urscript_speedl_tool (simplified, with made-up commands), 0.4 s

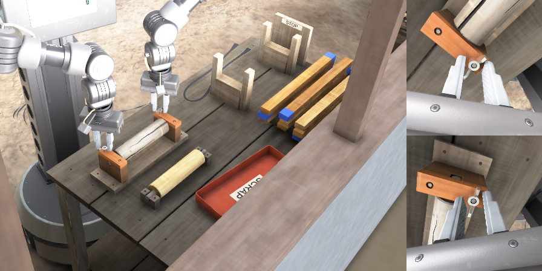R -227 1048 1095, 0 100 0, -99 0 16, 24. L -76 1048 1277, 0 100 0, -99 0 16, 24. Base. Camera 1164, 4 67 74, 100 -6 0

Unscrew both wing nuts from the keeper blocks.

right: speedl(in_tool([0.001, -0.001, 0.001, 0.00, 0.00, -0.74]), a=5)
right: rq_move(199)
left: speedl(in_tool([0.000, -0.001, 0.001, 0.00, -0.01, -0.74]), a=5)
left: rq_move(199)
set_base([0.000, 0.000, 0.000])
